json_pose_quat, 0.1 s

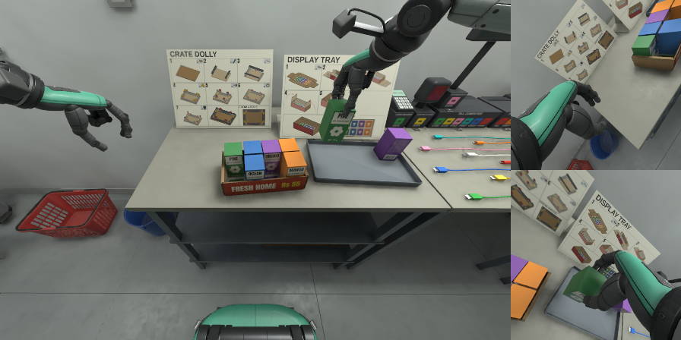R 581 -224 229, 0 0 -100, 100 -4 0, 55, tips 15 11 125, 24 81 125, 7 81 125, -11 43 55, -22 42 51. L 488 341 187, 0 0 -100, -90 44 0, 42, tips 15 -19 124, 24 -75 125, 7 -75 125, -10 -40 66, -21 -39 59. Base. Head 0 38. Camera 157 0 438, 68 0 -74, 0 -100 0
{"right": {"position": [0.581, -0.224, 0.229], "rotation": [0.001, 0.722, 0.692, -0.001], "gripper": 0.055, "thumb": [0.015, 0.011, 0.125], "index": [0.024, 0.081, 0.125], "middle": [0.007, 0.081, 0.125], "ring": [-0.011, 0.043, 0.055], "little": [-0.022, 0.042, 0.051]}, "left": {"position": [0.488, 0.341, 0.187], "rotation": [0.001, 0.530, -0.848, 0.001], "gripper": 0.042, "thumb": [0.015, -0.019, 0.124], "index": [0.024, -0.075, 0.125], "middle": [0.007, -0.075, 0.125], "ring": [-0.010, -0.040, 0.066], "little": [-0.021, -0.039, 0.059]}, "base": [0.000, 0.000, 0.000], "head": [0.001, 0.664]}

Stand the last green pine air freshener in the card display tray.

{"right": {"position": [0.563, -0.167, 0.228], "rotation": [-0.002, 0.713, 0.701, -0.004], "gripper": 0.040, "thumb": [0.016, 0.022, 0.124], "index": [0.023, 0.075, 0.125], "middle": [0.007, 0.075, 0.125]}, "left": {"thumb": [0.015, -0.018, 0.124]}}
